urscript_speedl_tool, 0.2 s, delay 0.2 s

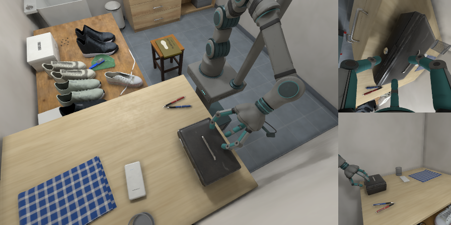R 226 629 251, -57 78 -24, -72 -62 -32, 84, tips 0 -52 178, 45 26 179, -45 26 179. Camera 723, 0 87 50, 100 0 0

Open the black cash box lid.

speedl(in_tool([0.000, 0.002, 0.002, -0.02, -0.01, 0.00]), a=5)
rq_move(138)
set_thumb([0.000, 0.000, 0.000])
set_index([0.000, 0.000, 0.000])
set_middle([0.000, 0.000, 0.000])
